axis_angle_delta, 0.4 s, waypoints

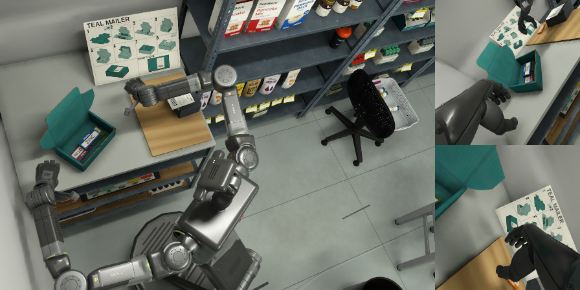R 556 -282 988, -5 -30 -95, 98 -17 0, 54, tips 15 12 124, 21 81 126, 4 82 126, -12 83 122, -27 84 109. L 556 211 1026, 15 -10 -98, -55 82 -16, 43, tips 15 -18 124, 21 -76 125, 4 -76 125, -13 -77 122, -28 -78 109. Base. Camera 29 537 2620, 6 -46 -88, -82 -53 22

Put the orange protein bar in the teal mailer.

right position: -3.0 -15.5 -1.2; rotation: -0.02 0.00 -1.00 7.0; gripper: 5.5; thumb: 0.0 0.0 0.0; index: 0.0 0.0 0.0; middle: 0.0 0.0 0.0; ring: 0.0 -0.1 0.0
left position: 0.0 0.0 0.0; rotation: 0.31 -0.95 0.05 0.1; thumb: 0.0 0.0 0.0; middle: 0.0 -0.1 0.0; ring: 0.0 -0.1 0.0; little: 0.0 0.0 0.0
base: 0.0 0.0 0.0
